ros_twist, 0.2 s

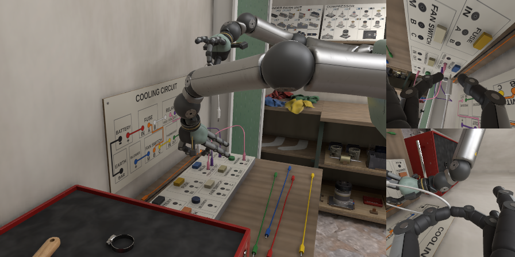R 637 56 454, 11 90 -41, 5 41 91, 0, tips 0 -9 128, 23 77 145, 0 6 131, -23 77 145. L 664 82 155, 3 -55 -83, 98 19 -9, 24, tips 0 21 145, 23 -103 129, 0 -20 147, -23 -100 131. Base. Camera 381 1023 544, 29 -91 -29, -95 -30 1

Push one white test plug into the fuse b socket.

right_twist: {linear: {x: 0.000, y: 0.000, z: 0.000}, angular: {x: 0.00, y: 0.00, z: 0.00}}
right_gripper: {position: 0.000}
right_thumb: {thumb_x: 0.000, thumb_y: 0.000, thumb_z: 0.000}
right_index: {index_x: 0.000, index_y: 0.000, index_z: 0.000}
right_middle: {middle_x: 0.000, middle_y: 0.000, middle_z: 0.000}
right_ring: {ring_x: 0.000, ring_y: 0.000, ring_z: 0.000}
left_twist: {linear: {x: 0.017, y: -0.045, z: 0.043}, angular: {x: 0.00, y: 0.00, z: -0.52}}
left_gripper: {position: 0.024}
left_thumb: {thumb_x: 0.000, thumb_y: 0.000, thumb_z: 0.000}
left_index: {index_x: 0.000, index_y: 0.000, index_z: 0.000}
left_middle: {middle_x: 0.000, middle_y: 0.000, middle_z: 0.000}
left_ring: {ring_x: 0.000, ring_y: 0.000, ring_z: 0.000}
cmd_vel: {linear: {x: 0.000, y: 0.000}, angular: {z: 0.00}}
